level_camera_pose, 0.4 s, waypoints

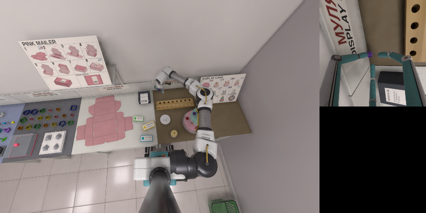R 2 1011 661, -2 96 28, -54 23 -81, 35, tips 0 -24 200, 21 12 200, -21 12 200. Base. Camera 1112, 0 91 42, 100 0 0
R501753415498596528446523419035t500500500i500500500m500500500 B500500500

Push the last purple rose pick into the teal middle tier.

R498760419496595532423517439035
